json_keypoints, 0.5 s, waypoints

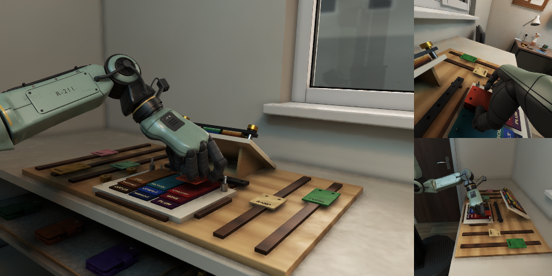R 484 -303 55, 35 -12 -93, -32 -95 1, 29, tips 22 23 130, 22 89 131, 8 54 78, -14 51 69. Camera -167 -533 277, 93 31 -20, 32 -95 3
{"arm": {"points": [442.2, -288.1, 166.3, 491.8, -279.4, 54.7, 476.3, -326.0, 54.9], "thumb": [21.7, 23.1, 129.9], "index": [21.8, 89.2, 130.9], "middle": [8.0, 53.6, 77.6], "ring": [-14.1, 50.8, 68.8]}}

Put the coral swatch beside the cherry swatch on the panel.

{"arm": {"points": [442.2, -288.4, 151.3, 489.3, -286.9, 39.7, 478.7, -319.0, 39.9], "thumb": [21.3, 25.8, 129.4], "index": [22.8, 85.6, 129.9], "middle": [8.0, 53.6, 77.5], "ring": [-14.2, 50.8, 68.7]}}
